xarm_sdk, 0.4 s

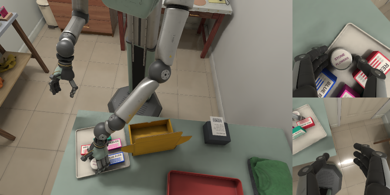R 488 -166 187, 51 1 -86, 18 -98 9, 64, tips 0 -41 145, 23 40 147, 0 40 147, -23 41 147. L 700 135 28, 46 -5 -88, -31 -94 -11, 70, tips 0 45 145, 23 -43 146, 0 -43 146, -23 -43 146. Base. Camera 769 396 942, -50 -18 -84, -43 90 6
right.set_servo_cartesian([488.2, -165.6, 187.0, 174.2, -30.1, 13.1])
right.set_gripper_position(431)
right.move_thumb(0.0, -41.3, 145.2)
right.move_index(23.0, 40.4, 146.7)
right.move_middle(0.0, 40.4, 146.7)
right.move_ring(-23.0, 40.9, 146.6)
left.set_servo_cartesian([699.6, 135.4, 28.4, -172.6, -26.9, -21.5])
left.set_gripper_position(472)
left.move_thumb(0.0, 44.7, 145.1)
left.move_index(23.0, -43.0, 146.5)
left.move_middle(0.0, -43.0, 146.5)
left.move_ring(-23.0, -43.2, 146.4)
base.move(0.0, 0.0, 0.0)

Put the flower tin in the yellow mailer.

right.set_servo_cartesian([488.3, -165.7, 186.9, 174.2, -30.1, 13.1])
right.set_gripper_position(434)
right.move_thumb(0.0, -41.8, 145.2)
right.move_index(23.0, 40.7, 146.7)
right.move_middle(0.0, 40.7, 146.7)
right.move_ring(-23.0, 40.0, 147.0)
left.set_servo_cartesian([699.7, 135.2, 28.5, -172.7, -26.9, -21.5])
left.set_gripper_position(303)
left.move_thumb(0.0, 30.8, 145.1)
left.move_index(23.0, -28.8, 146.5)
left.move_middle(0.0, -28.8, 146.5)
left.move_ring(-23.0, -29.2, 146.4)
